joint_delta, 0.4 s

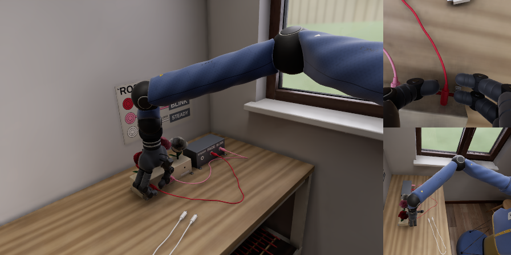R joints 98 10 -111 76 -71 11 43, 887 40 38, 4 1 -100, -39 92 0, 23, tips 0 -23 159, 15 22 161, -15 22 160. Torso joints 596. Base. Camera 126 243 583, 84 -39 -37, -44 -89 -6

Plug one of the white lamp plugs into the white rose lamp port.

R536548490624552437596501i500500500m500500500
